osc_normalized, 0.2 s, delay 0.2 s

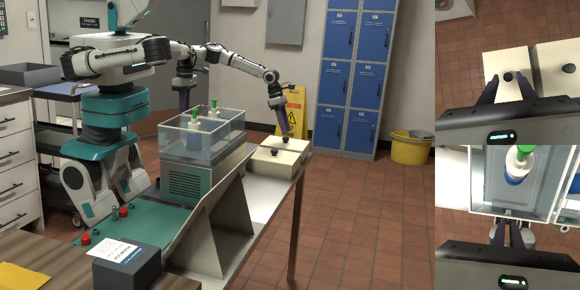R 306 75 233, 0 0 -100, -2 -100 0, 12. L 635 481 118, 34 -1 -94, -2 -100 0, 50. Base. Camera 1041 -1440 687, -34 88 -32, 93 37 3

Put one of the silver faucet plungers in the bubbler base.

[0.000, 0.000, 0.000, 0.000, 0.000, 0.000, 0.58, 0.000, 0.000, 0.000, 0.000, 0.000, 0.000, 0.22, 0.000, 0.000, 0.000]
